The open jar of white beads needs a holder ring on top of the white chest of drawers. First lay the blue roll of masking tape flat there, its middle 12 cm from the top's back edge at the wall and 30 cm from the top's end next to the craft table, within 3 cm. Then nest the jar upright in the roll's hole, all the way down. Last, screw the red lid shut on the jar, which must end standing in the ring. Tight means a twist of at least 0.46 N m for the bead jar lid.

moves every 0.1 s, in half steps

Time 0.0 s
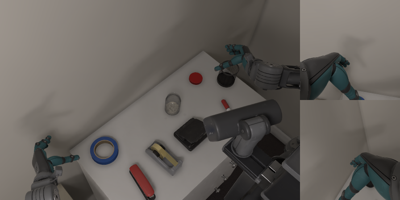C560 R569736437428561533546506589096t515488623i521606624m504606625r487607622e680725397 L432744350541561568585501448096t515512623i521394624m504394625r487393622e463780247

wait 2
Li501500500r500511501
Li502500500m501500500r500542494
Li502500500m502500500r502563467
Lr503551448
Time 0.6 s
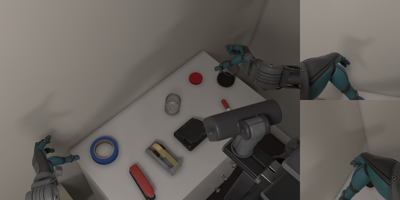C560 R569736437428561533546506589096t515488623i521606624m504606625r487607622e680726397 L432744350541561568585501448096t515512623i522395624m505394625r487423620e463780247

Lr503523456
hold
Lr500500492
hold
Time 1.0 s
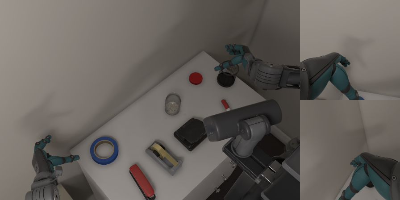C560 R569736437428561533546506589096t515488623i521606624m504606625r487607622e680725397 L432744350541561568585501448096t515512623i523394624m506394625r490460569e463780247

hold
Ri501500500r500489501
Ri502500500m501500500r500458494
Ri502500500m502500500r502437467
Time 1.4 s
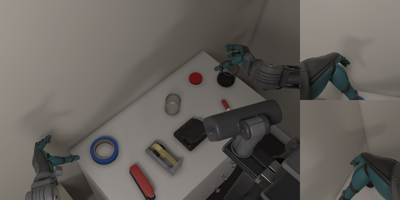C560 R569736437428561533546506589096t515488623i522605624m504606625r487577620e680725397 L432744350541561568585501448096t515512623i523394624m506394625r490460567e463780247

Rm502500500r503449447
Rr502478457
Rr501496479
Rr500499493
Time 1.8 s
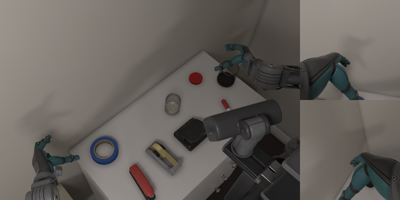C560 R569736437428561533546506589096t515488623i523606624m506606625r490540570e680725397 L432744350541561568585501448096t515512623i523394624m506394625r490460567e463780247

Rr500500495
R500496500 L500496500
R500488500e500488500 L500488500e500488500
R500474500e500472500 L500474500e500472500
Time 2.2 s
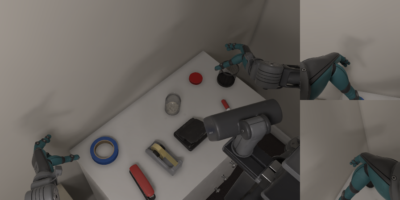C560 R569734437428561533546506589096t515488623i523606624m506606625r490540566e680725397 L432742350541561568585501448096t515512623i523394624m506394625r490460567e462780247

R500460500e500458500 L500460500e500460500
R500450500e498460504 L500450500e497452502
R500446500e496462505 L500446500e495450503
R500450500e498462504 L500450500e497454502
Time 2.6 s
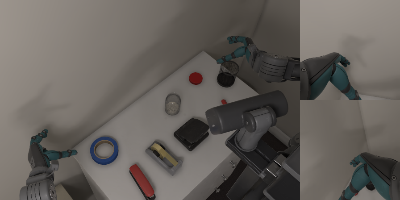C560 R569724437428561533546506589096t515488623i523606624m506606625r490540566e680717397 L432732350541561568585501448096t515512623i523394624m506394625r490460567e462770247

R500458500e498460501 L500460500e500458500
R500460500e500458500 L500460500e502458499
R498456501e500454500 L500456500e502456499
R498456501e500452500 L500454500e500456500
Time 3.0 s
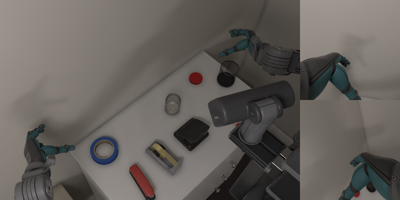C560 R569715437428561533546506589096t515488623i523606624m506606625r490540566e679709398 L432723350541561568585501448096t515512623i523394624m506394625r490460567e462762248

R500456500e500456500 L500456500e500456500
R502456499e500458500 L500456500e500456500
R500454500e500456500 L500454500e500454500
R500454500e500454500 L500454500e500456500
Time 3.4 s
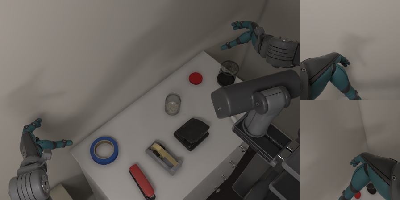C560 R569707437428561533546506589096t515488623i523606624m506606625r490540566e679700398 L432716350541561568585501448096t515512623i523394624m506394625r490460567e462753248

R500456500e500454500 L500456500e500456500
R500458500e502454499 L500460500e502458499
R500460500e502452499 L500460500e502458499
R500466500e504450495 L500466500e505462497
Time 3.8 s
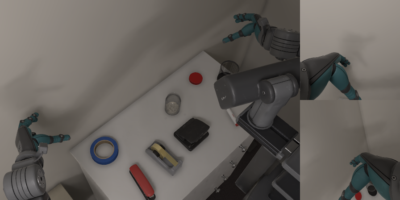C560 R569698437428562533546506589096t515488623i523606624m506606625r490540566e680691397 L432706350541561568585501448096t515512623i523394624m506394625r490460567e462744248

R500476500e504458495 L500476500e505470497
L500490500
hold
hold
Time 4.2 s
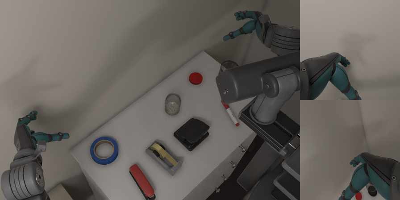C560 R569696437428561533546506589096t515488623i523606624m506606625r490540566e680685397 L432704350541561568585501448096t515512623i523394624m506394625r490460567e463740247

hold
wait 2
R497500499
R494502497498498504500
R486506492491496508500
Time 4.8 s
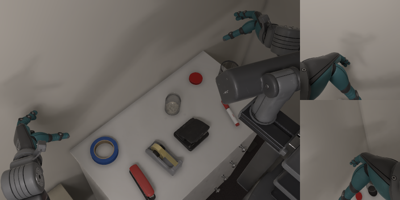C560 R568696437428561532545507589096t515488623i523606624m506606625r490540566e680686397 L432704350541561568585501448096t515512623i523394624m506394625r490460567e463740247

R477508488483494514500
R464510481475492521500
R456510475468490528500
R449510467462490534500
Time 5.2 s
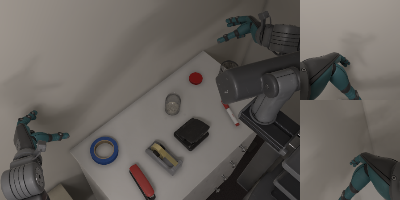C560 R561698433419555519539527588096t515488623i523606624m506606625r490540566e678688399 L432704350541561568585501448096t515512623i523394624m506394625r490460567e463740247

R443506461453488539500
R437500455445488545500
R434488450435490551500
R433476448425492555500e484524516
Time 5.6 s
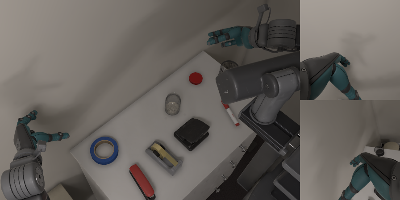C560 R549697423405530497519566573096t515488623i523606624m506606625r490540566e676691402 L432704350541561568585501448096t515512623i523394624m506394625r490460567e463740247

R437462451416494558500e482534517 Le500502500
R442446455408496560500
R449434463396498564500
R458418478387500568500
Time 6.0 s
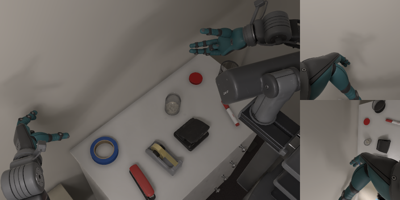C560 R538688415401491489488595528096t515488623i523606624m506606625r490540566e672699405 L432704350541561568585501448096t515512623i523394624m506394625r490460567e463740247

R469414499377500566500
R482412524367500565500
R494422550360502565500
R509438576354502563500
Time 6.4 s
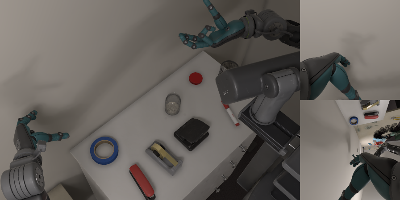C560 R533667419418448526444560442096t515488623i523606624m506606625r490540566e668709407 L432704350541561568585501448096t515512623i523394624m506394625r490460567e463740247

R519466597349502562500
R526496614348502560500
R531530623351504558500
R537564624353506557500
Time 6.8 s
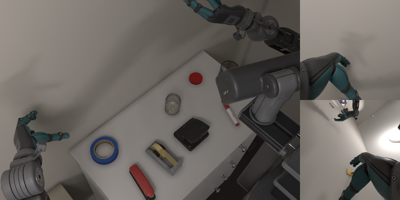C560 R537665439436468570436472428096t515488623i523606624m506606625r490540566e665722405 L432704350541561568585501448096t515512623i523394624m506394625r490460567e463740247

R540594618357508557500
R540620606362510554500e487568469
R541642592368514551500e490560467
R542654573375520547500e494552466
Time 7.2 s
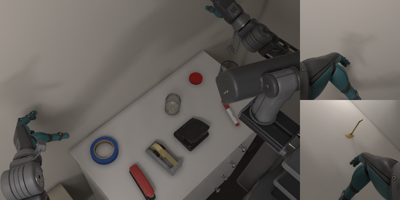C560 R546690464442529576463407507096t515488623i523606624m506606625r490540566e662735399 L432704350541561568585501448096t515512623i523394624m506394625r490460567e463740247

R541664550382522543500e493552465
R539662528390524538500e495546464
R536656511399526533500e498542464
R534644494410526529500e496536465
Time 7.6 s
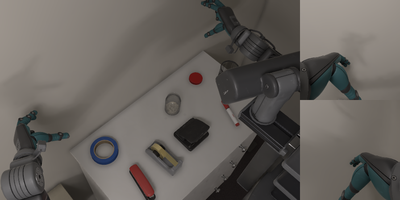C560 R553720470440561552489429570096t515488623i523606624m506606625r490540566e661745392 L432704350541561568585501448096t515512623i523394624m506394625r490460567e463740247

R530630485421524523500e498530469
R526614478431522517500e497526471
R523596475442520512500e499520478
R519578473452518509500e498516480
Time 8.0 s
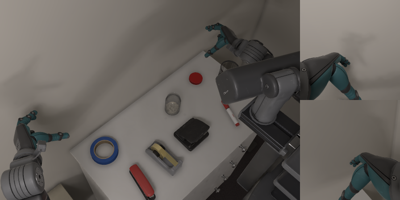C560 R559746465436572526511475596096t515488623i523606624m506606625r490540566e661751385 L432704350541561568585501448096t515512623i523394624m506394625r490460567e463740247

R514558476465514507500e498512485
R509538483474510503500
R506522490485504502500
hold
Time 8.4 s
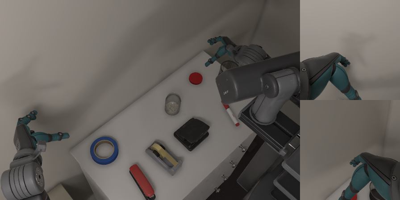C560 R562757460434574514521500598096t515488623i523606624m506606625r490540566e661753383 L432704350541561568585501448096t515512623i523394624m506394625r490460567e463740247

hold
hold
hold
L501504502t500499500i500501500m500501500
L505524504498494501500t500488501i500515501m500512500
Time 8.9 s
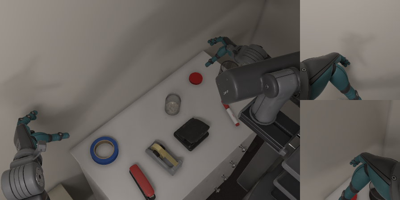C560 R562757460434574514521500598096t515488623i523606624m506606625r490540566e661753383 L432704350541561568585501448096t515512623i523395624m506394625r490460567e463740247

L510550510496490500500
L516576516496484500500t500486501i501513500m500512500
L516590521496480500500t500488500i501511500m500512500
L519602521494478501500t500487500i500512500m500512500
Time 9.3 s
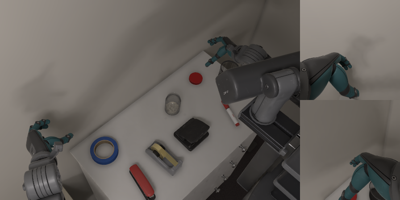C560 R562757460434574514521500598096t515488623i523606624m506606625r490540566e661753383 L434720354532564570591500458065t515494624i524415625m506412625r490460567e468746244

L520604523492478502500t500487500i500512500m500512500
L521606525492478502500t500490500i500505500m500511500
L520606523494476501500t500497500i500504500m500505500
L520606523493476500500t500498500m500504500
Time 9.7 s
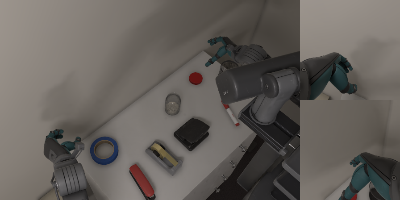C560 R562757460434574514521500598096t515488623i523606624m506606625r490540566e661753383 L438741359520567571596499474045t515483624i524424625m506423625r490460567e476755243

L520606523493476500500t500498500i500503500r500499499
L521606525492478502500t501490498i499506499m500506498r500500497
L523608524492478502500t500497500i500501500m500502500r500500499
L523606524492478502500t500501500i500498500m501499500r500500501e554536522
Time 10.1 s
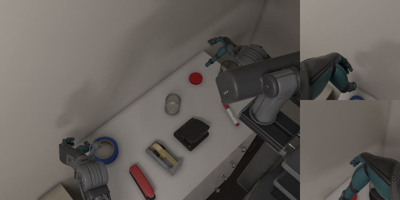C560 R562757460434574514521500598096t515488623i523606624m506606625r490540566e661753383 L441762363509571570599499489036t516478624i523428625m506427625r490460565e487764246

L520604523494476501500e553532525
L517598522494478501500m500498500
L517592522494480501500
L515582519494482501500t500501500
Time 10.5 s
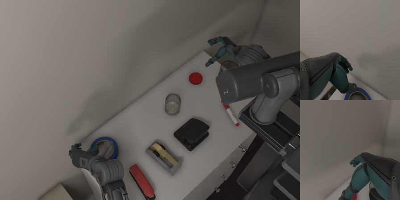C560 R562757460434574514521500598096t515488623i523606624m506606625r490540566e661753383 L444782368498574568600499504041t515481624i524425625m506425625r490460566e498769251

L516572516496484500500
L512558514497486502500e529512522
L509548511497490502500
L504528507498494501500
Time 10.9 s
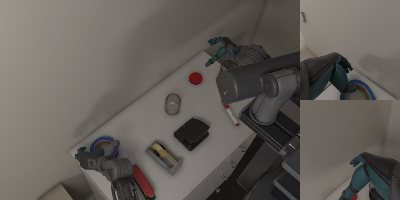C560 R562757460434574514521500598096t515488623i523606624m506606625r490540566e661753383 L446793370492575565599500512042t515482624i524425625m506425625r490460566e504772256

hold
hold
L499500498
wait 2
L495520507
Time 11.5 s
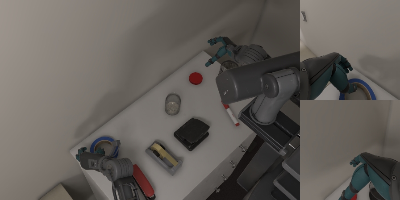C560 R562757460434574514521500598096t515488623i523606624m506606625r490540566e661753383 L446794371491575565599500513042t515482624i524425625m506425625r490460566e505773257

L491540512497498499500
L493548516
L495542515
L497536511
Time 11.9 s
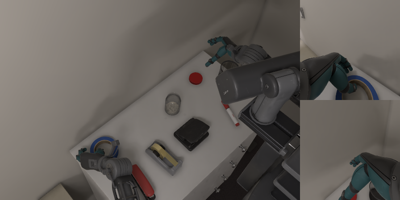C560 R562757460434574514521500598096t515488623i523606624m506606625r490540566e661753383 L445802373491576564599500514042t515482624i524425625m506425625r490460566e506773260

L498530508
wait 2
L502504499
Lm500499501
hold
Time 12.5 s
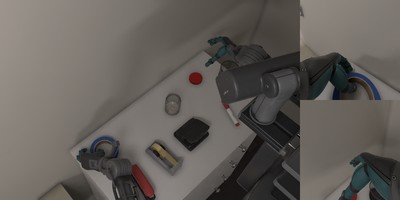C560 R562757460434574514521500598096t515488623i523606624m506606625r490540566e661753383 L444805374491576565599500514042t515482624i524425625m506425625r490460566e506773261

Lt500495500i500504500m500504501
hold
Li500504500m500505500
Lt500496500i500504500m500505500
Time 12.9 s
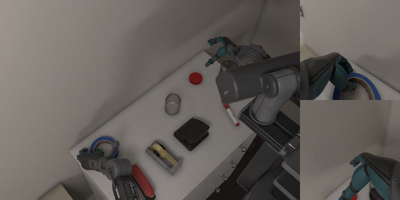C560 R562757460434574514521500598096t515488623i523606624m506606625r490540566e661753383 L444805374491576565599500514033t515477624i524429625m507428625r490460566e506773261

Li500504500m500505500
Lt500497500i500504500m499505500
Lt500497500i500504500m499506500
Lt500496500i500504500m499506500
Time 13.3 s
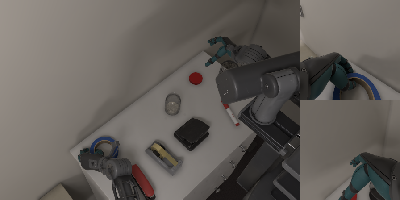C560 R562757460434574514521500598096t515488623i523606624m506606625r490540566e661753383 L444805374491576565599500514026t515474624i524433625m507432626r490460566e506773261

Li500504500m500506500
Lt500496500i500504500m500506500
Lt500496500i500505500m500506499
Li500505500m499506499
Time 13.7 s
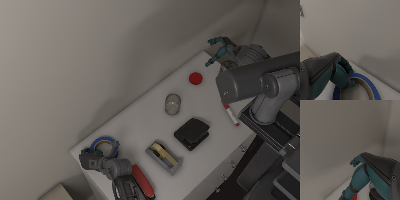C560 R562757460434574514521500598096t515488623i523606624m506606625r490540566e661753383 L444805374491576565599500514015t515469624i524440625m507439625r490460566e506773261

Lt500496500i500505500m499506500
Lt500501500i500505500m500501500
Lt500491497i499503498m500504498r500500499
Lt502481494i498507497m499508496r500500497
Lt503473489i498510495m499511494
